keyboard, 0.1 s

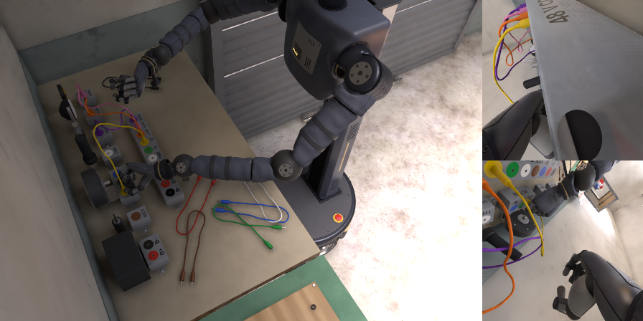R -401 954 920, -90 -13 -42, 42 0 -91, 11, tips 17 29 106, 18 66 108, 6 43 74, -10 40 66, -21 39 60. L -377 1159 690, -69 36 -63, 69 6 -72, 0, tips 15 -37 105, 18 -58 108, 7 -45 63, -10 -43 56, -22 -41 51. Base. Camera 1214, 0 82 57, 100 0 0

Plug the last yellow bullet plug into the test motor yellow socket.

R> a4 f2 s2 x1 L> f1
